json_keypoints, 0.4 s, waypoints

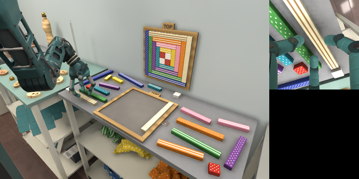R 235 338 38, 0 0 -100, -86 52 0, 43, tips 0 -30 152, 26 15 153, -26 15 152. Base. Camera 216 -421 472, 31 80 -52, 93 -38 -3
{"arm": {"points": [234.6, 337.2, 157.8, 261.9, 321.3, 37.8, 207.7, 354.1, 37.8], "thumb": [0.0, -29.8, 152.5], "index": [26.2, 15.1, 152.8], "middle": [-25.9, 15.0, 152.4]}, "base": [0.0, 0.0, 0.000]}

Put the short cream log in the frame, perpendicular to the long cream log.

{"arm": {"points": [234.6, 337.3, 141.5, 257.7, 324.0, 21.5, 211.9, 351.7, 21.5], "thumb": [0.0, -24.5, 152.4], "index": [21.2, 12.1, 152.8], "middle": [-21.8, 12.9, 152.4]}, "base": [0.7, 0.0, 0.000]}
